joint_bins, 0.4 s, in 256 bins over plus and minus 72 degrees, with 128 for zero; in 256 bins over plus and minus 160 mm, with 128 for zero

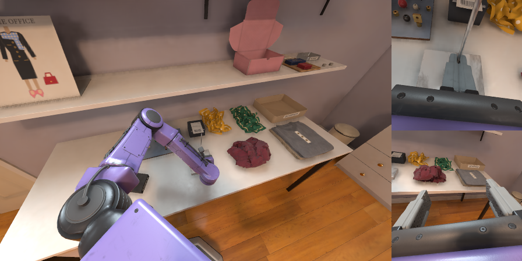R joints 2 10 -103 126 46 140 -120, 317 -460 1159, 84 53 -12, 53 -76 38, 94. L joints 90 36 47 112 -13 117 102, 507 271 899, 63 59 -50, 68 -73 0, 3. Torso joints 828. Head 34 45. Camera 118 45 1547, 59 40 -71, 56 -83 0

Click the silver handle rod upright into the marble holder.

128 128 127 128 128 128 128 255 127 127 128 126 128 127 129 0 128 128 128
